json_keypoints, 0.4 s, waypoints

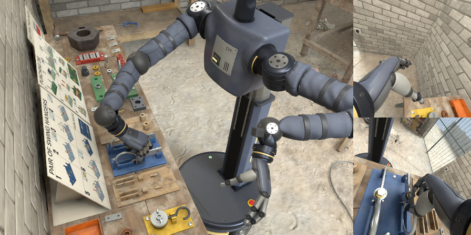R 518 47 60, 0 -1 -100, -80 60 0, 7, tips 17 30 106, 18 60 108, 6 44 74, -10 40 66, -22 39 59. L 448 483 247, 78 -13 -61, -4 -99 15, 96, tips 15 12 123, 21 -106 124, 4 -106 125, -13 -107 122, -28 -104 102. Base. Camera 864 797 1025, -41 -60 -69, -84 54 3
{"right": {"points": [518.8, 47.6, 179.6, 529.1, 39.0, 59.6, 507.7, 54.9, 59.6], "thumb": [17.4, 30.4, 106.3], "index": [18.0, 60.4, 108.2], "middle": [6.4, 43.7, 74.0], "ring": [-9.9, 40.2, 66.0], "little": [-21.6, 39.3, 59.5]}, "left": {"points": [353.6, 498.5, 320.1, 445.1, 425.7, 256.1, 450.2, 540.2, 238.2], "thumb": [15.0, 12.0, 123.1], "index": [21.1, -105.7, 124.2], "middle": [4.0, -106.2, 125.3], "ring": [-12.6, -106.9, 121.5], "little": [-28.2, -104.4, 102.2]}, "base": [0.0, 0.0, 0.000]}

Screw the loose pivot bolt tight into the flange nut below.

{"right": {"points": [518.9, 47.7, 179.6, 526.3, 40.5, 59.7, 511.1, 53.5, 59.6], "thumb": [17.4, 36.7, 103.1], "index": [19.1, 54.1, 103.7], "middle": [6.4, 43.7, 71.0], "ring": [-9.9, 40.2, 63.0], "little": [-20.6, 39.3, 56.5]}, "base": [0.2, 0.0, 0.000]}
